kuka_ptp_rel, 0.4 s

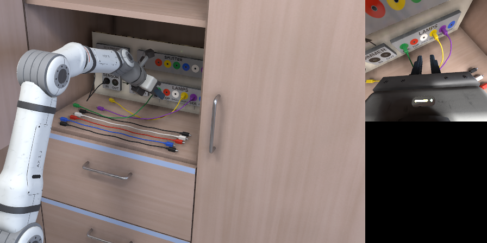R joints 0 20 88 -35 31 48, 750 -62 93, 68 -30 -67, -40 -92 0, 20. Torso joints 316. Base. Camera -530 -619 655, 85 31 -43, 36 -93 5

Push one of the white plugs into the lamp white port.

PTP_REL {A1 -1.22, A2 -0.13, A3 1.95, A4 -11.99, A5 10.51, A6 22.36}
